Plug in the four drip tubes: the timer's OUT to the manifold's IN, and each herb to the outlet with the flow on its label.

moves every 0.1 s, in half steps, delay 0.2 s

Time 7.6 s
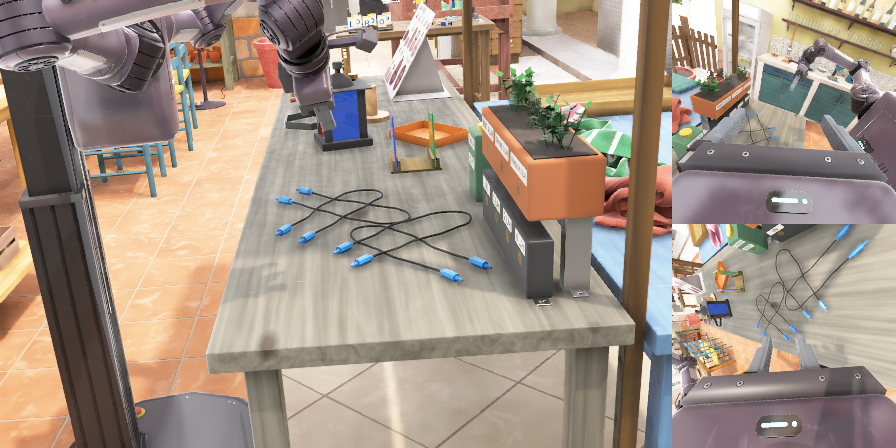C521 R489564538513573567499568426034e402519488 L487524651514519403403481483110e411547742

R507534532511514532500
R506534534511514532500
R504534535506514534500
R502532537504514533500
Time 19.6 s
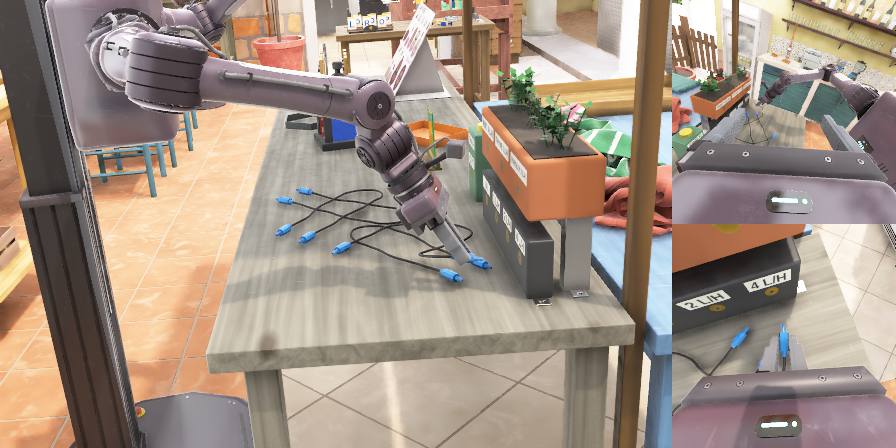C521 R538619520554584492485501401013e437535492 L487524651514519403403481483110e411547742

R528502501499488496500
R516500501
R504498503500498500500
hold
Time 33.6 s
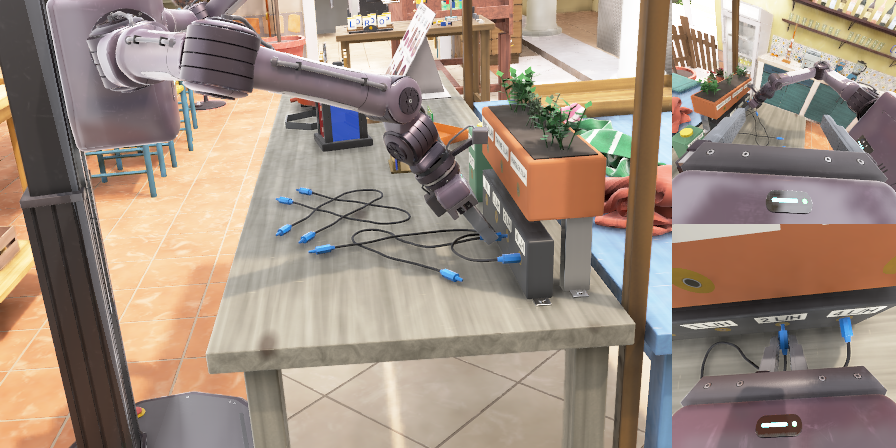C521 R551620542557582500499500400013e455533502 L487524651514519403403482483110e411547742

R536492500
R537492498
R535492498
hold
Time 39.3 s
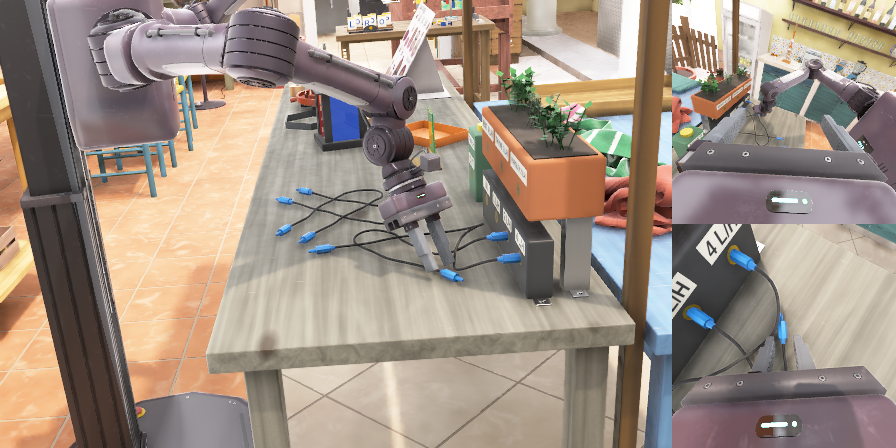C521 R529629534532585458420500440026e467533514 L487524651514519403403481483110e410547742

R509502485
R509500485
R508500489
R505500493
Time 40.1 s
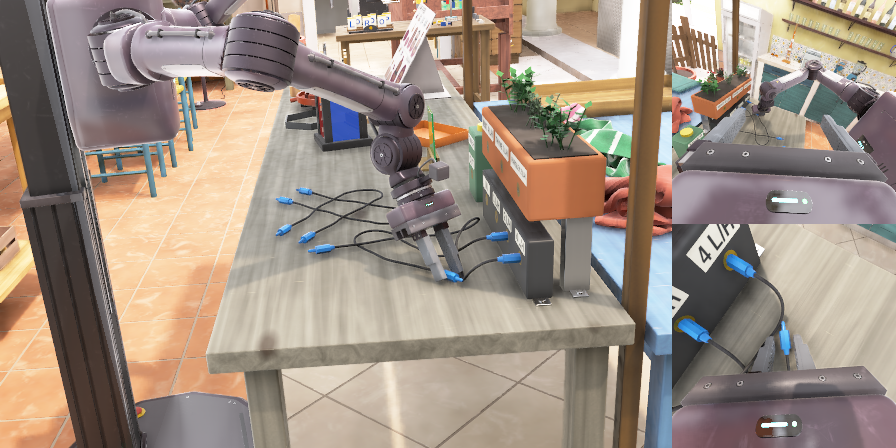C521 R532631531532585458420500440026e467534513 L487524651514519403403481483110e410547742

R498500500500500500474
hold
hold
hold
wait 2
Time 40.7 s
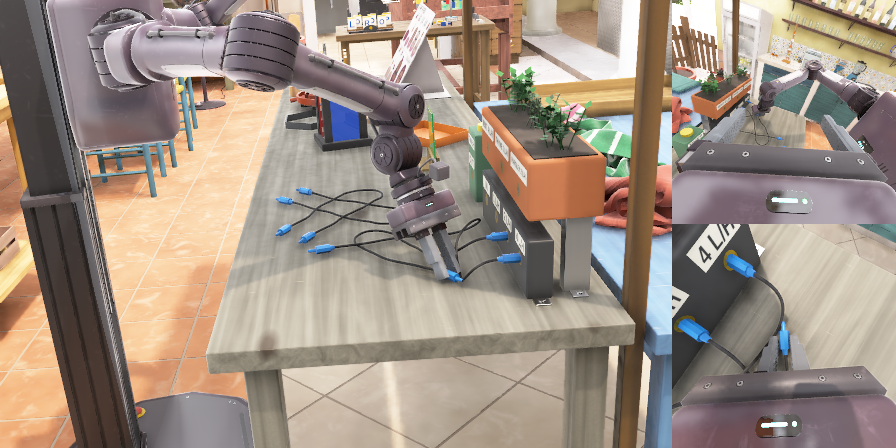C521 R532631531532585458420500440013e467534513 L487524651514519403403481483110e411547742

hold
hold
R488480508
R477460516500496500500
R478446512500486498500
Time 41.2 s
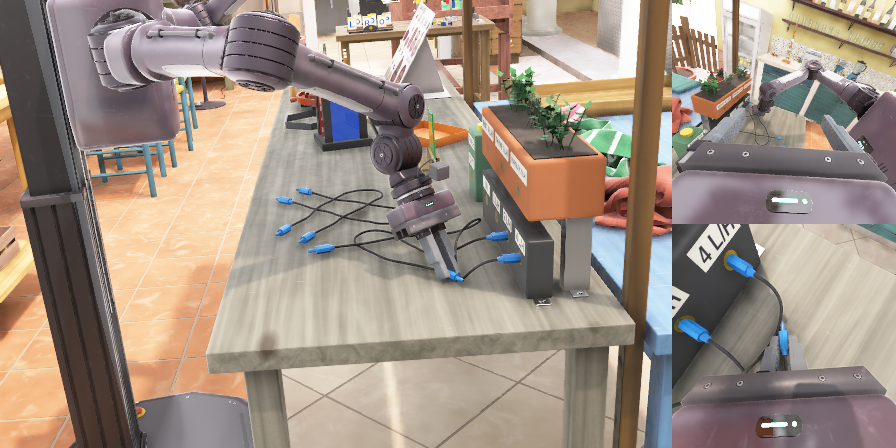C521 R531630531531585458420500440013e467534513 L487524651514519403403481483110e411547742

R482444501500474500500e465476466
R487442496500468500500
R489442494500466500500
R490440490500466500500
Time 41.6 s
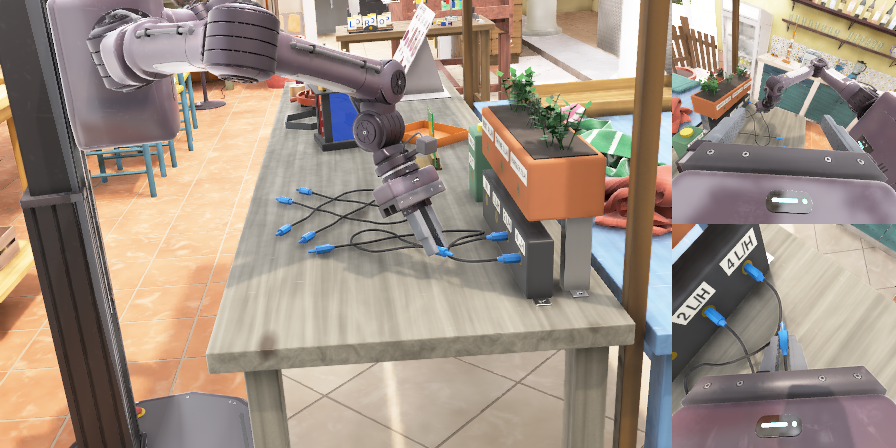C521 R527619533537585463429500429013e461530508 L487524651514519403403481483110e410547742

R492440488500466500500
R496442487500466500500
R503444482500466500500
R514448476500464500500
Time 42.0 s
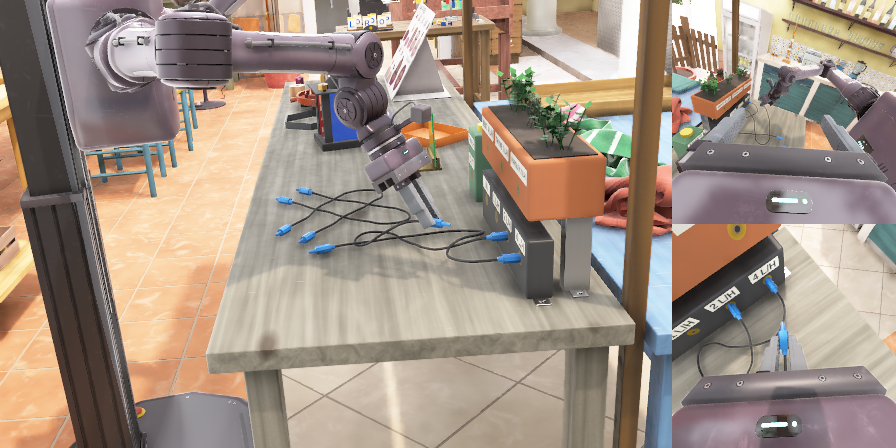C521 R526605531547585475453500412013e444530495 L487524651514519403403481483110e411547742

R525456472500464500500
R539468476498466500500
R548480482498466500500
R548488490500470500500
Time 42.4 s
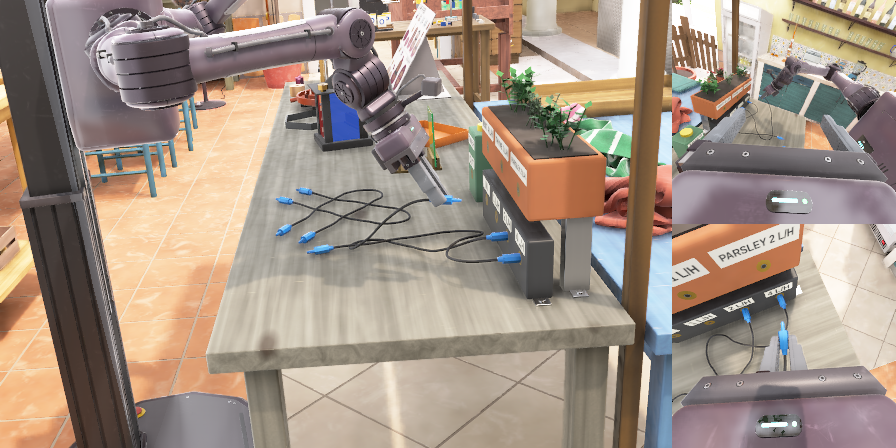C521 R531595525552585488478500403013e435533491 L487524651514519403403481483110e411547742

R545492496500474498500
R541496499500480498500
R535498500500488500500
R520496501
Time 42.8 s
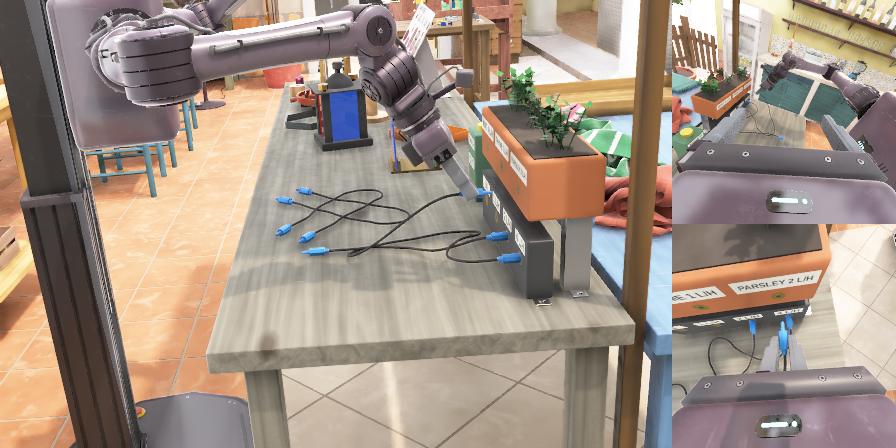C521 R541594524553585498496500400013e437532492 L487524651514519403403481483110e411547742

hold
hold
hold
hold
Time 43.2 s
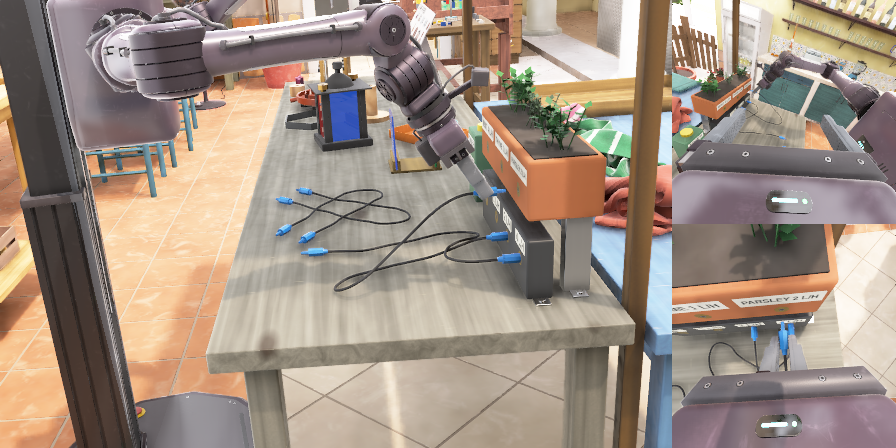C521 R545594524553585500500500400013e440531493 L487524651514519403403481483110e411547742

hold
R508498499
R516498501
R518498501e518484511
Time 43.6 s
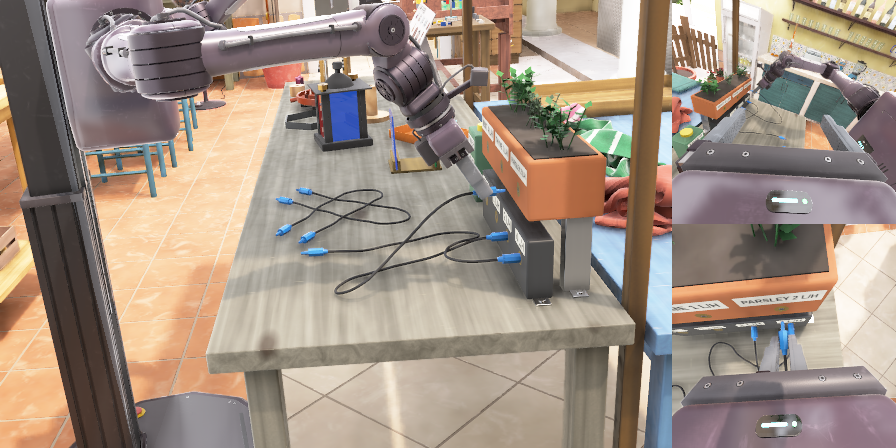C521 R546594524553585500499500400013e441531493 L487524651514519403403481483110e411547742

R516498501
R514496500
R514498500
R518496501
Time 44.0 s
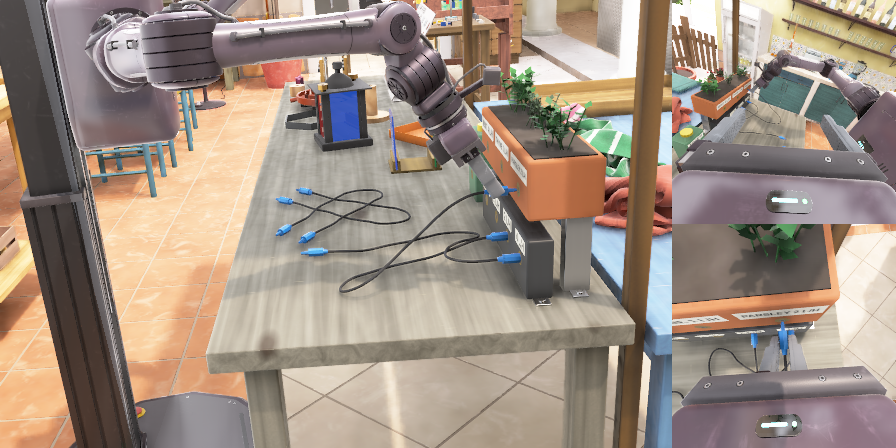C521 R550594524553585500499500400013e444528495 L487524651514519403403481483110e411547742

R524494500
R533494500
R535492500
R535492500
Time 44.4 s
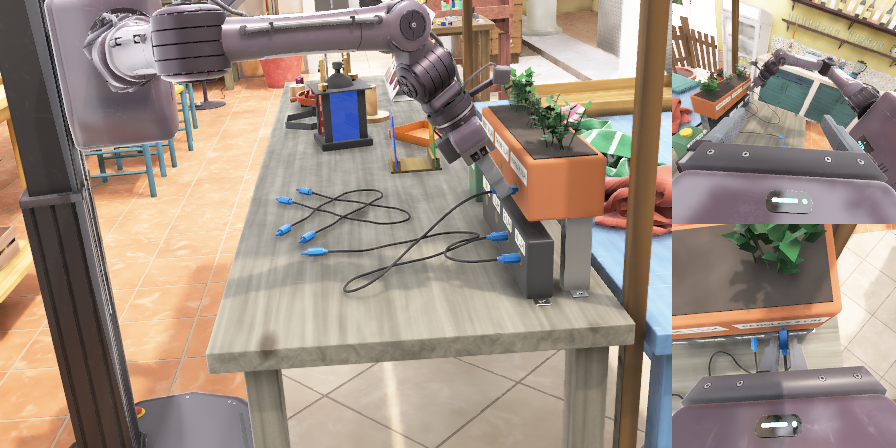C521 R552594524551586500500500400013e448527498 L486524651514519403403482483110e411547742

hold
hold
R508494499
R494498499
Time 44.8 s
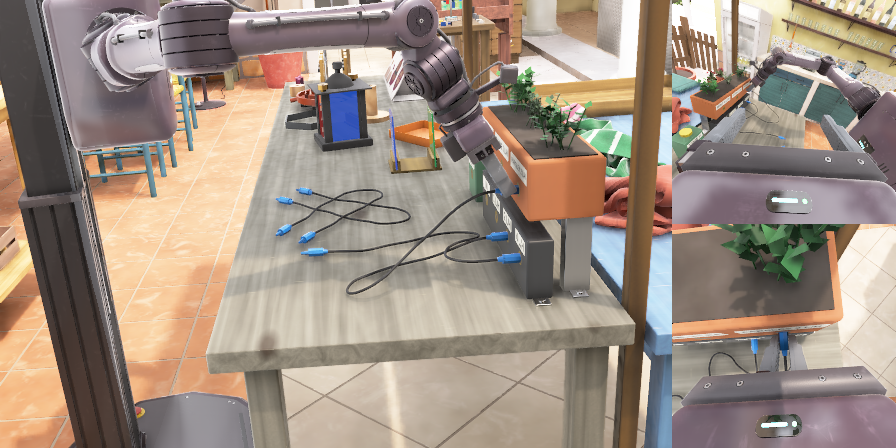C521 R554594524550587500500500400013e450526499 L486524651514519403403482483110e411547742

R490498500
hold
hold
hold
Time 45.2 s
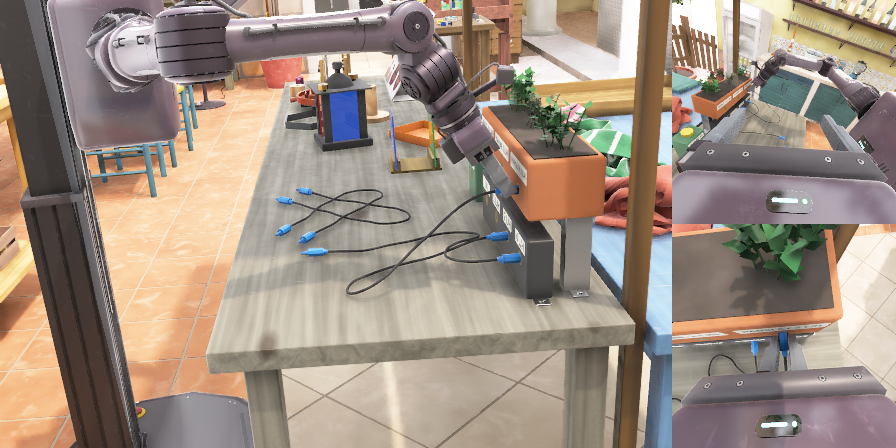C521 R554594524553585500499500400013e447528497 L488524651514520403403481482110e411547742

R493498503500500500521
hold
R492498501
hold
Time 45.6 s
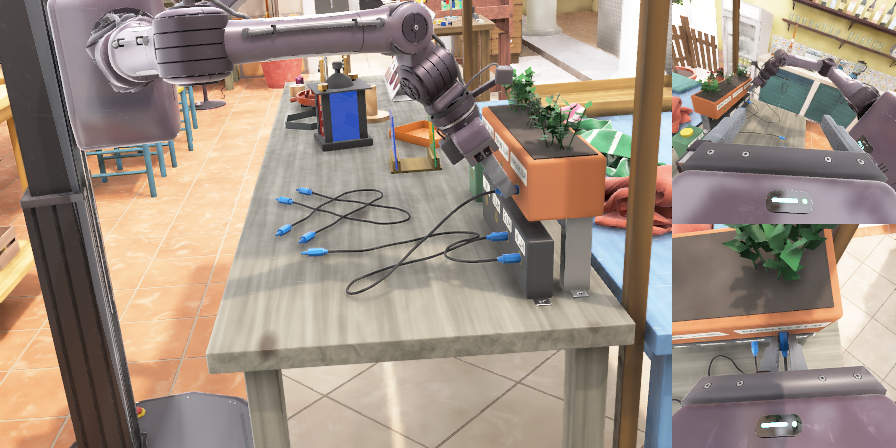C521 R554594524553585500499500400013e447528497 L488524651514520403403481483110e410547742

hold
R496496501
R496494501
R479478504
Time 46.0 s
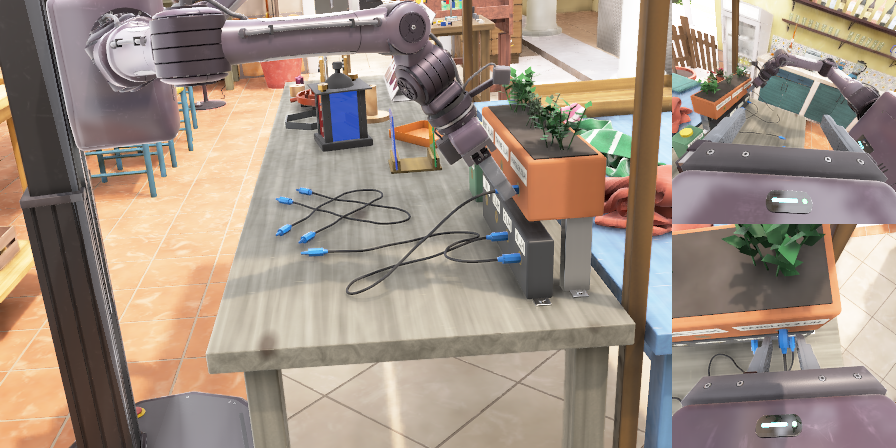C521 R553594524553585500499500400034e447528497 L487524651514519403403481483110e410547742

R460462507500502500500
R453464516500514502500
R449478526501528504500
R451492534501536506500
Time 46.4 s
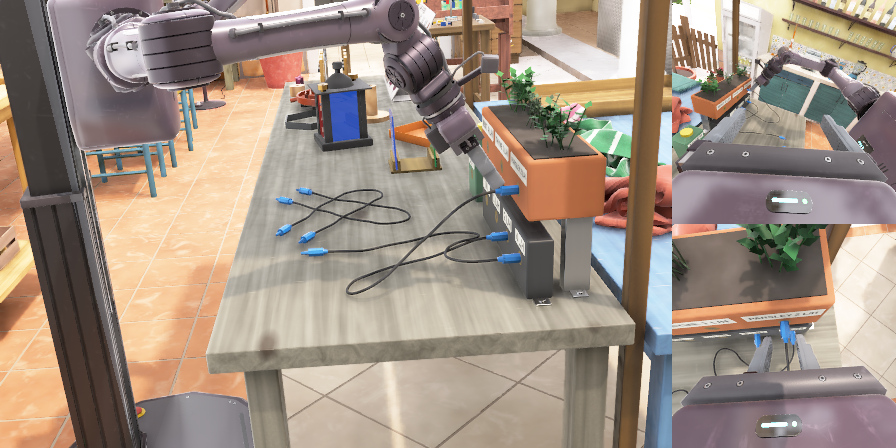C521 R547589525553585499497500400034e443528495 L487524651514519403403481483110e410547742

R453502538501536506500
R454512543501536506500
R454516543501538504500e540476529
R456518543501538504500e542466536
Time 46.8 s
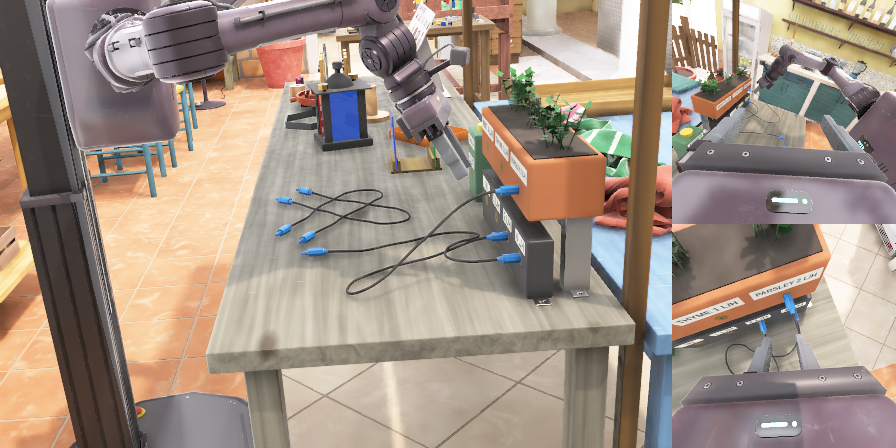C521 R536588533546587485468501405034e447526497 L487524651514519403403481483110e411547742

R456518543501538504500e545462542
R456516543501538504500e545462546
R458518541504538503500e540456550
R458518541504538503500e539454556
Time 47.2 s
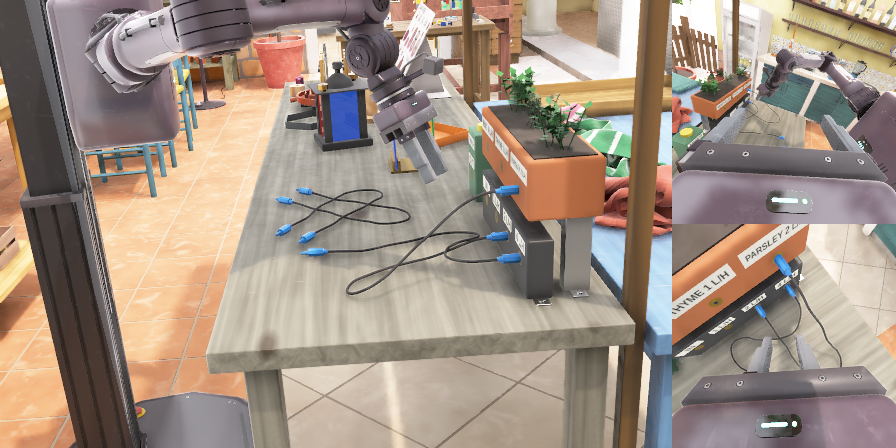C521 R527593543538589473443500418034e456518505 L487524651514519403403481483110e411547742

R456516541502538502500e540456562
R454518541502538502500e539462568
R456518541500538500500e535468567
R456518541500538500500e533476567
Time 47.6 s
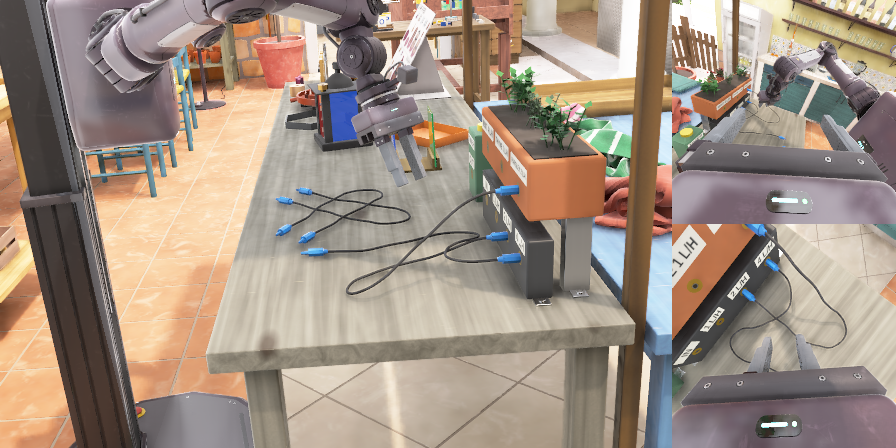C521 R517597552528590465422500438034e463509518 L487524651514519403403481483110e411547742

R456518543500538500500e530476570
R456518541500538500500e525474576
R456518541500536500500e521476579
R458518541498536500500e518480580
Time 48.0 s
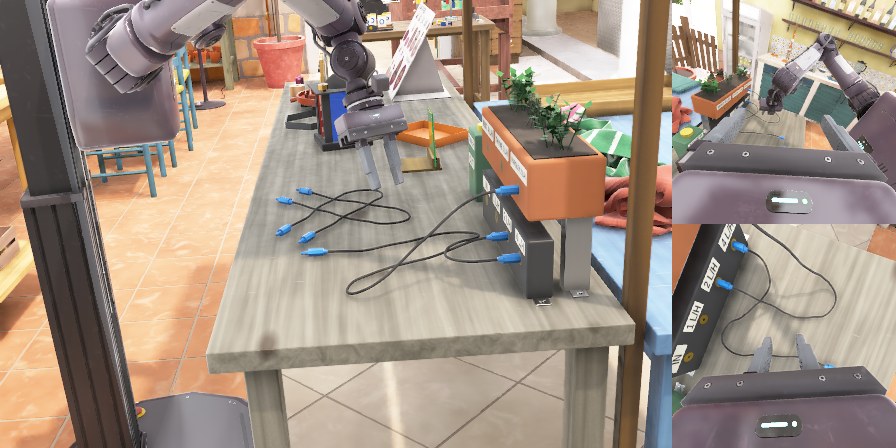C521 R508601561517589458407500463034e470503533 L487524651514519403403481483110e411547742

R458518541498538500500e514484582
R456520541496538499500e510488579
R456518541496538499500e512500571
R456518541496538499500e511504567
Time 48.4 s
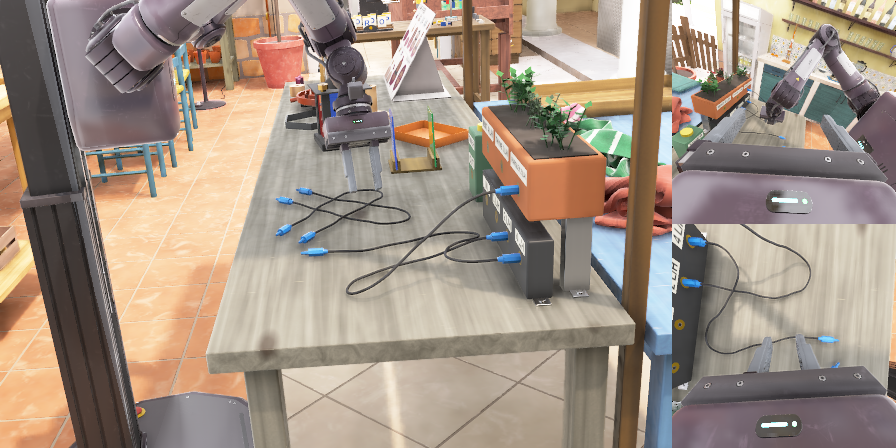C521 R499605571505588453400500490034e472498550 L487524652514519403403481483110e411547742

R459518539496536501500e510512559
R459520537496536501500e511520553
R457520539496536501500e507518552
R457520539493536503500e508522546
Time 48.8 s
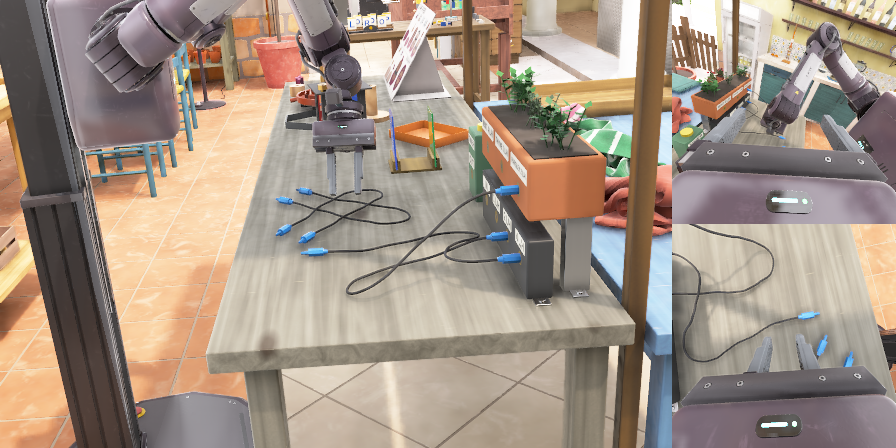C521 R491609579492586450401500515034e474499561 L487524652514519403403481483110e411547742

R457520535493536503500e512534535
R460524530493534503500e514536525
R466526522495530503500e510528524
R472528511498522502500e505518519
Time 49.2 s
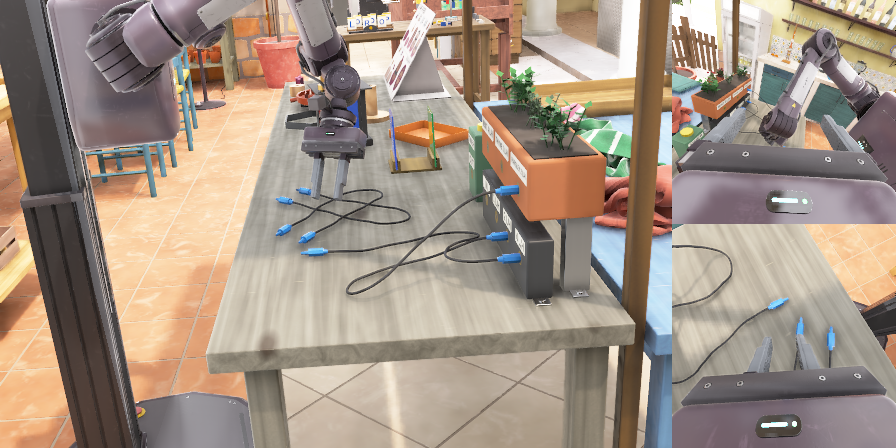C521 R481615588475583450410500544034e477506571 L487524652514519403403481483110e411547742

R480528500498514500500e506520509
R489518496500508500500e506516503
R496506497
hold
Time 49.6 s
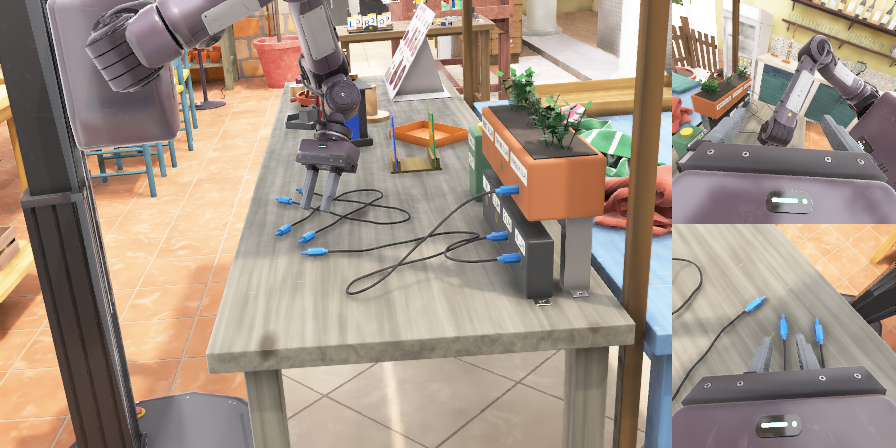C521 R477620590469582452417500555034e478510573 L487524652514519403403481483110e411547742

hold
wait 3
R499500496
hold
R497500495
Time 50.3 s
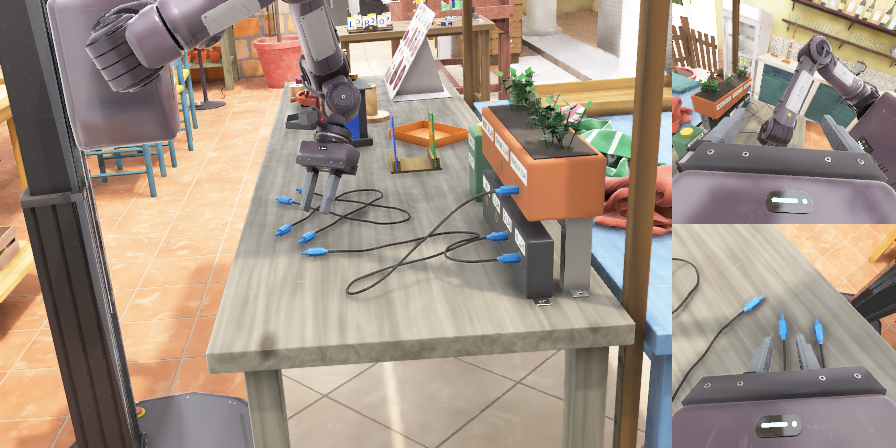C521 R477620590469582452417500555034e478510573 L487524652514519403403481483110e411547742

hold
hold
R495508493
R490520486
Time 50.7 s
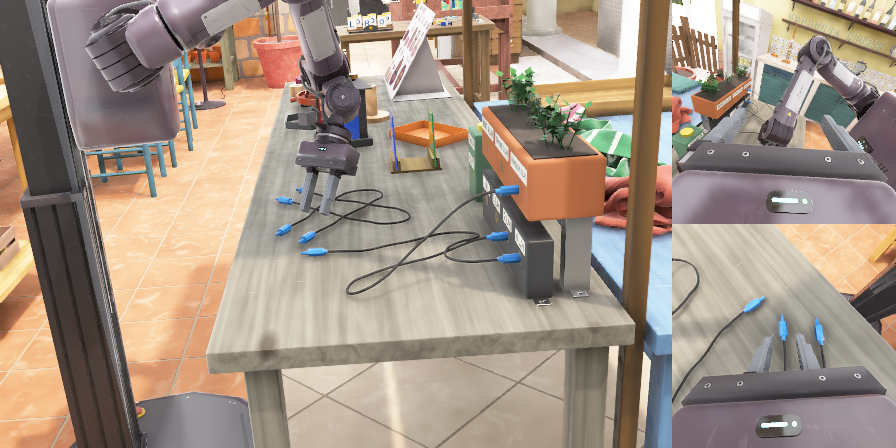C521 R477621590469582452417500555034e478510573 L487524652514519403403481483110e411547742

R487528480
R488530478500502500500
R489526482
R489522484
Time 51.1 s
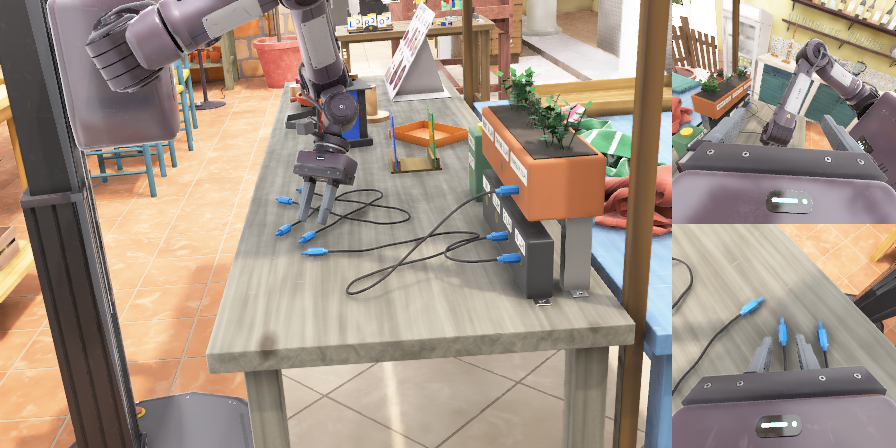C521 R475626586468582452417500556034e480514570 L487524652514519403403481483110e411547742

R492518486
R494514489
hold
R496500497
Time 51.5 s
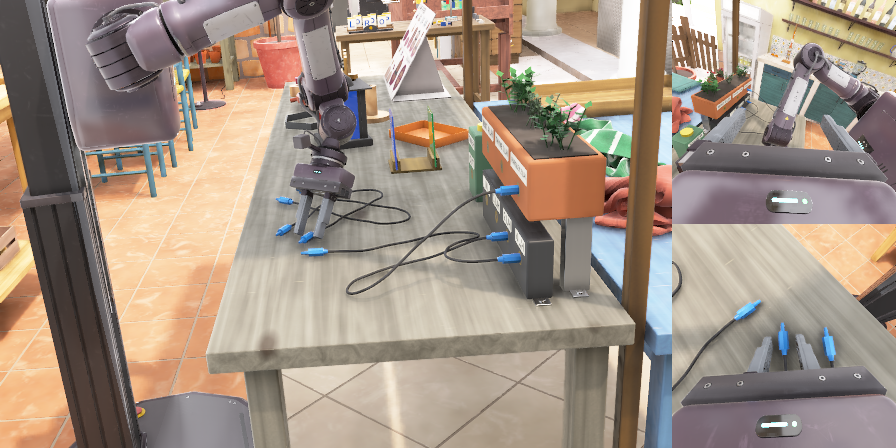C521 R473630584468582453417500556034e480516569 L487524652514519403403481483110e411547742

hold
hold
hold
R500500498500500500466
hold
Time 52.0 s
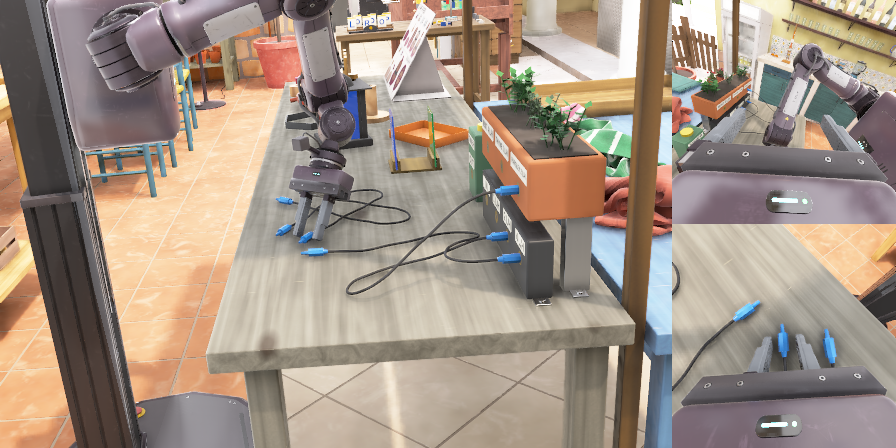C521 R473631584468582453417500556034e481516569 L487524652514519403403481483110e411547742

hold
hold
hold
hold
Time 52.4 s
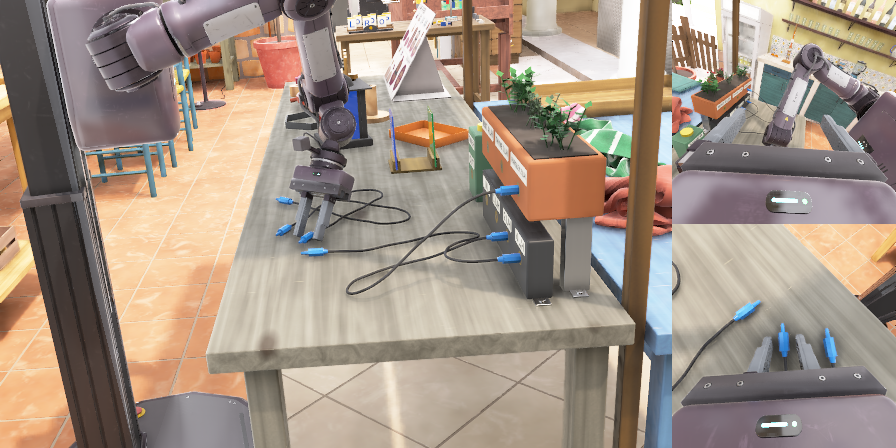C521 R473631584468582452417500556028e481516569 L487524652514519403403481483110e411547742

hold
hold
hold
hold
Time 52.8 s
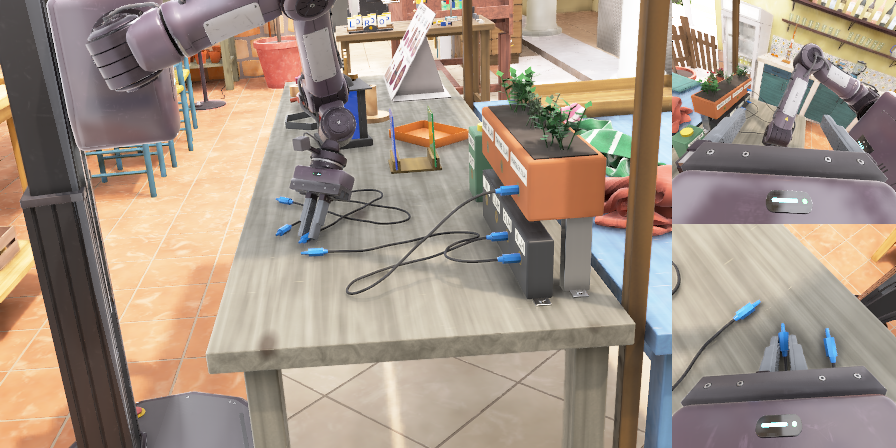C521 R473631584468582452417500556013e481516569 L487524652514519403403481483110e411547742

R498480498500496500500
R501460496502488498500
R509454495505478497500e484454501
R516462493505470497500e482456509
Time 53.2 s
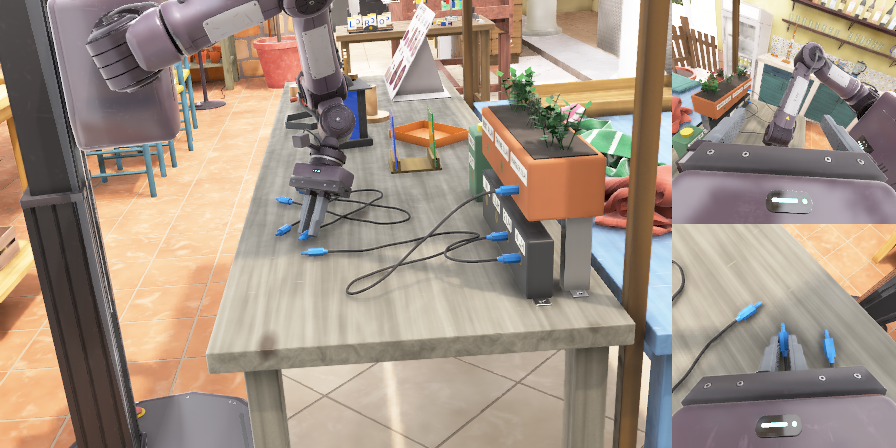C521 R473626583470582452415500552013e480513568 L487524652514519403403481483110e411547742

R526470488504466499500
R535476488504464499500
R537484486506464499500
R539490485506464499500e494486489
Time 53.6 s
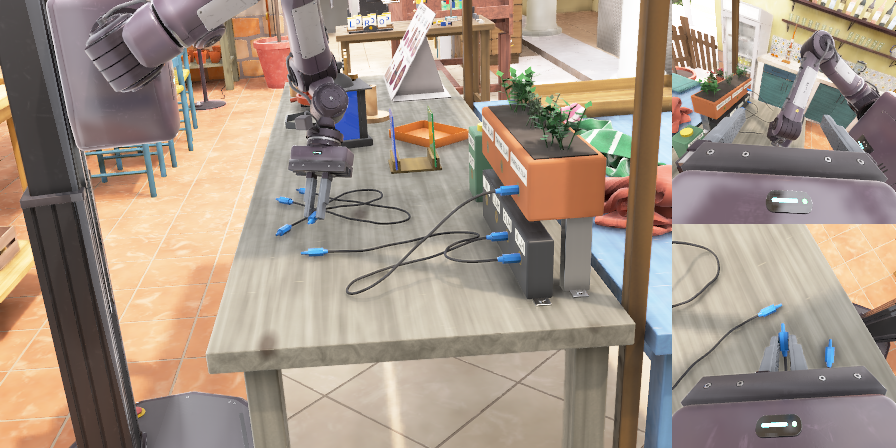C521 R479619582484585449404500530013e476504569 L487524652514519403403481483110e411547742

R541494485506464499500e501498482
R541498485504464499500
R541500485504464499500e498496486
R541498485504462499500e503504474
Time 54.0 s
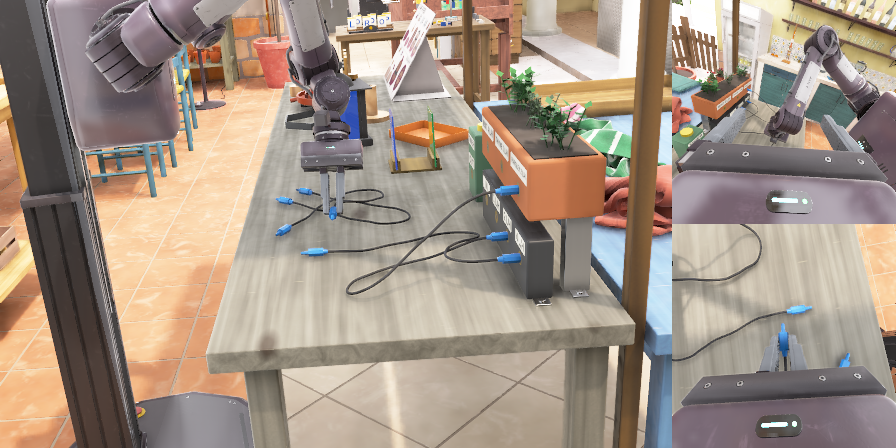C521 R487618579497587450400499506013e475502566 L487524652514519403403481483110e411547742

R541498485504462499500e503502474
R541500485504464499500e503504472
R541498485502464500500e504510466
R541498487500462500500e505514462
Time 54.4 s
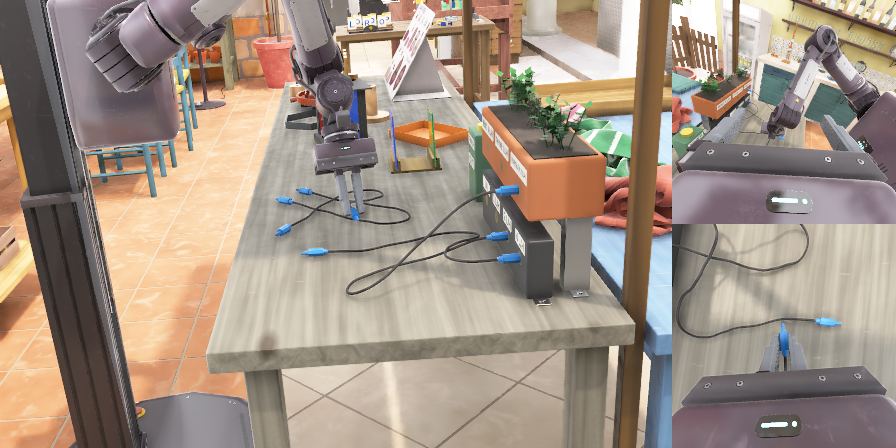C521 R497618576511588454403500477013e475502562 L487524652514519403403481483110e411547742

R541500487500462500500e505514462
R539500485500464500500e503516458
R539498485500464498500e503522450
R541498485500462498500e501528445
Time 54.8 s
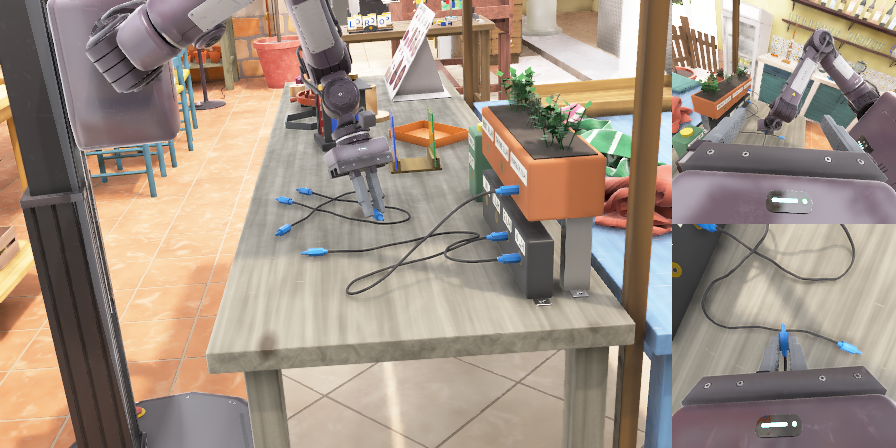C521 R507618573524588460415500448013e476505551 L487524652514519403403481483110e411547742

R541500485498462498500e500532443
R541500485498464498500e496534442
R541498487498464498500e494538442
R541498487499464496500e490538441
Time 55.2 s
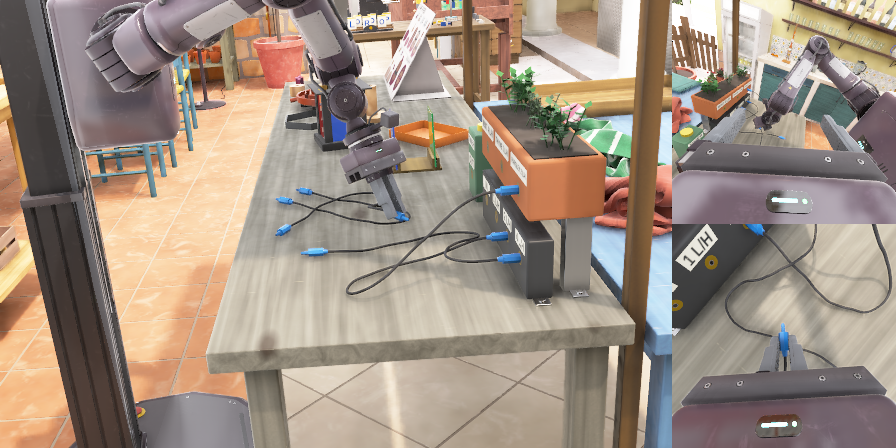C521 R516618571534588467430500428013e476509541 L487524651514519403403481483110e410547742

R541500487499462496500e486538443
R541500487497462495500e482540442
R541500487497462493500e478544441
R543500489499462494500e475542445
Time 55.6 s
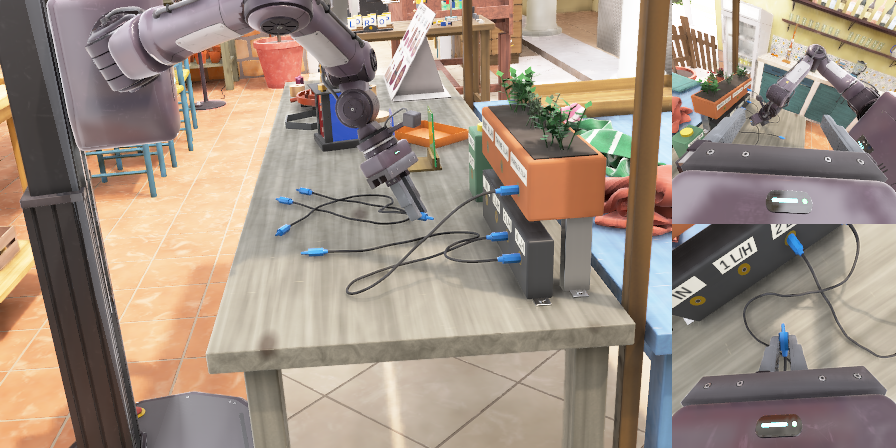C521 R525618568544587476453500412013e473517528 L487524651514519403403481483110e410547742

R542502491499464494500e471540448
R542502493499464494500e475534459
R538502494499466494500e477518470
R535500496499470494500e483506481
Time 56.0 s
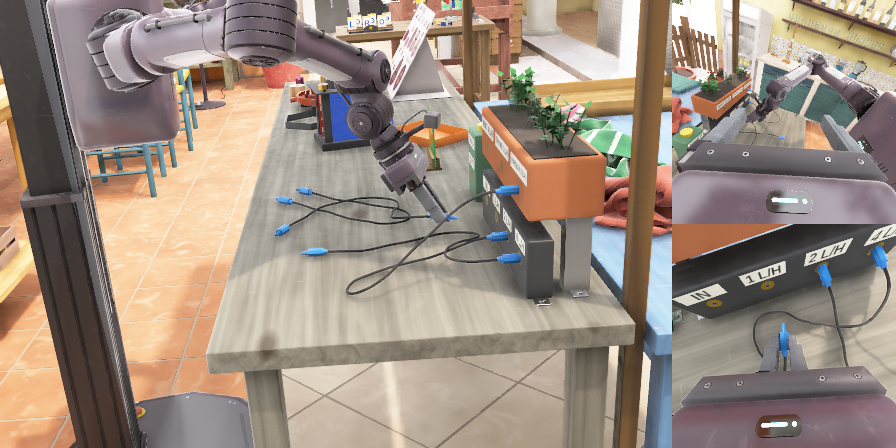C521 R536619565554584490482500402013e466527513 L487524651514519403403481483110e410547742

R535502498499478496500
R531504499500488498500
R518502501500494498500
hold
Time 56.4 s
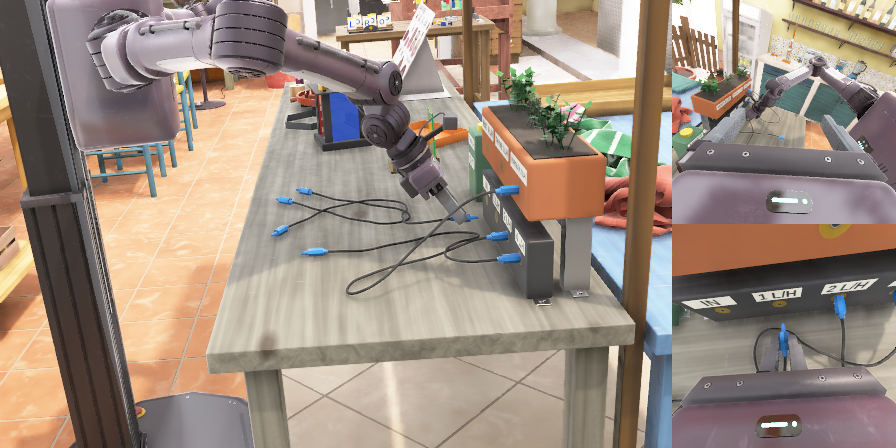C521 R544620565557582499499500400013e464529511 L487524651514519403403481483110e411547742

hold
R496498499
hold
hold
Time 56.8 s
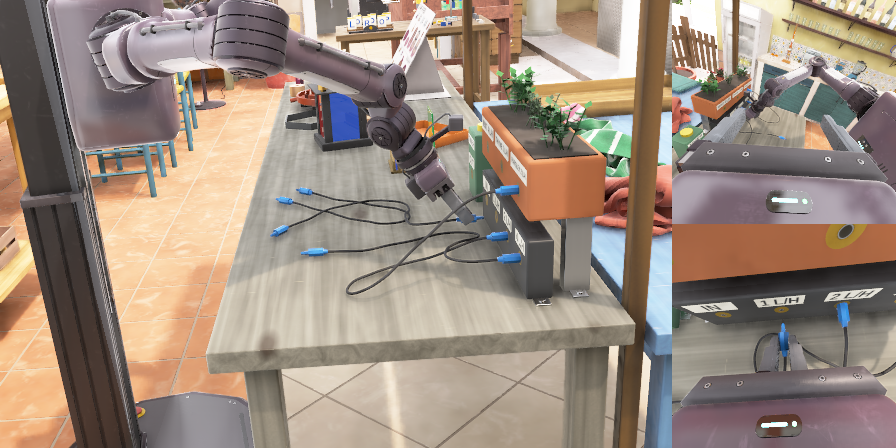C521 R545620565558582500500500400013e464529511 L487524651514519403403481483110e411547742

hold
hold
hold
R498498502
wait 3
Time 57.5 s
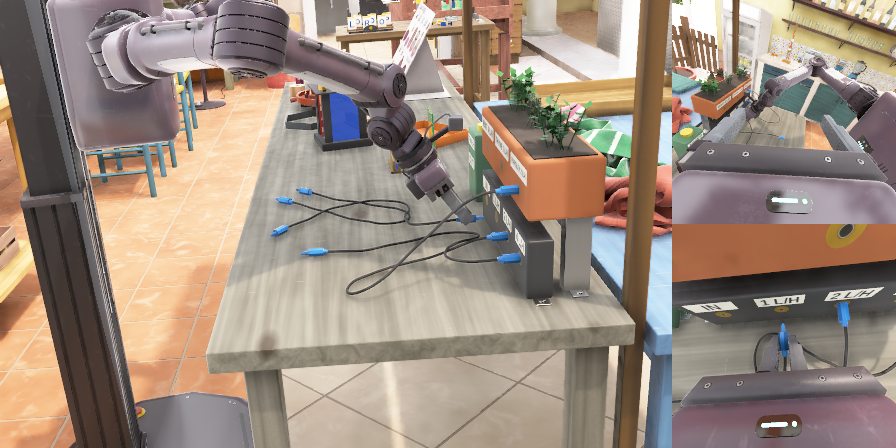C521 R545620565558582500500500400013e464529511 L487524651514519403403481483110e411547742

R510498502
R520498501
R522498500
R518498499
R516496501
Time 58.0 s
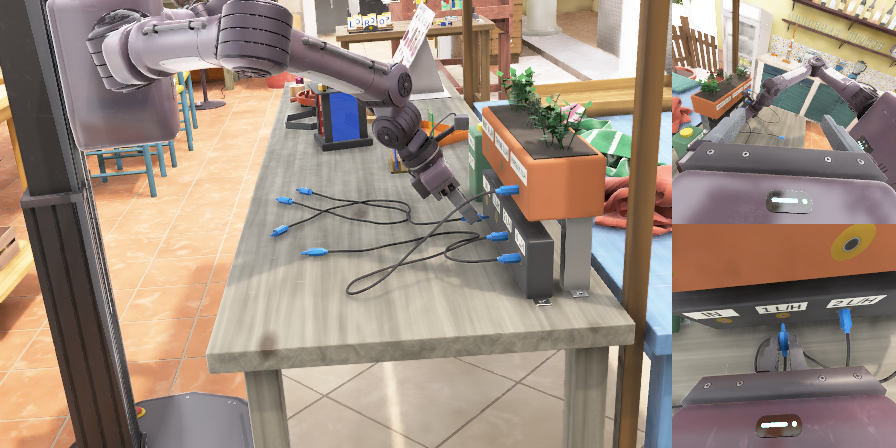C521 R549620565557582500500500400013e466529513 L487524651514519403403481483110e411547742

R514496500
R518496499
R526496501
R535494500
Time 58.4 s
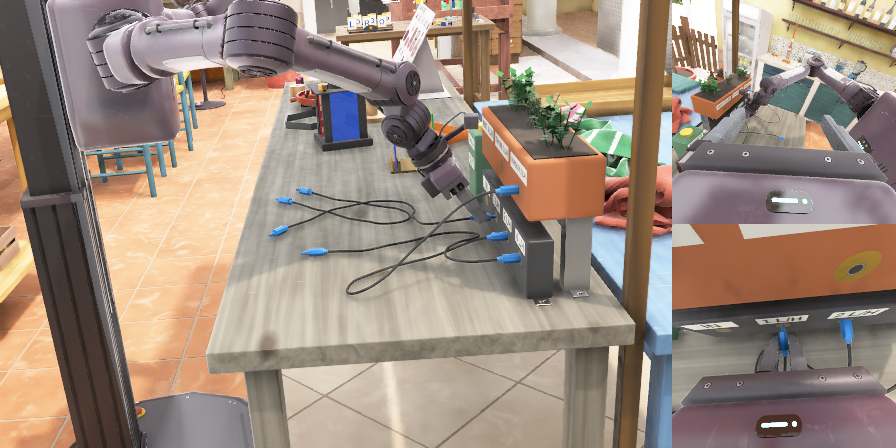C521 R552620565557582500500500400013e467529515 L487524651514519403403482483110e411547742

R536492500
R536492500
hold
R526492501501500492500
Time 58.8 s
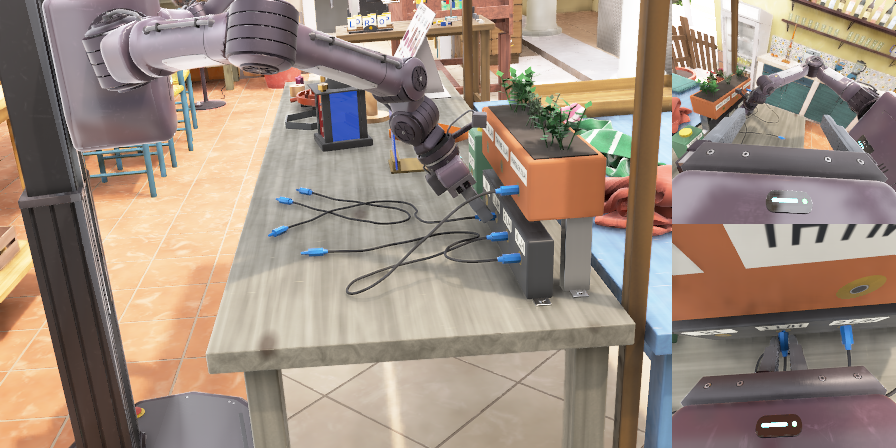C521 R554620565555584499500499400013e469529517 L486524651514519403403482483110e411547742

hold
R524494500
R510496502
R496498501
